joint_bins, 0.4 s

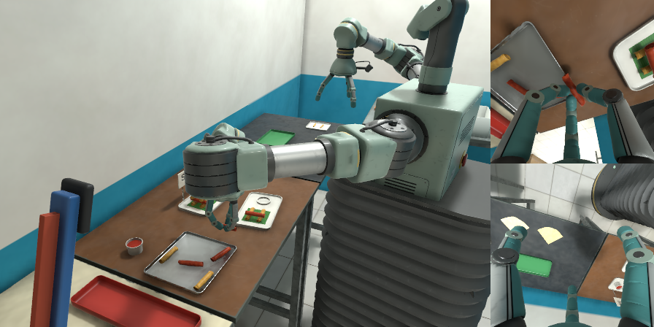R joints 105 63 -76 113 -130 145 87, 398 -337 272, 0 0 -100, 0 100 0, 142, tips 0 -82 147, 71 41 147, -71 41 147. L joints 98 64 -109 124 -125 98 -46, 389 327 62, -1 6 -100, 24 -97 -6, 10, tips 0 16 147, 10 -7 145, -8 -7 145. Torso joints 317. Base. Camera -164 933 628, 57 -71 -42, -78 -63 1

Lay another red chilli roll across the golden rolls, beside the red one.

128 128 128 128 128 128 128 255 128 128 128 128 128 128 128 128 128 114 61 145 121 126 143 199 0 128 128 128 128 128 128 128 128 128 128 128 128 128
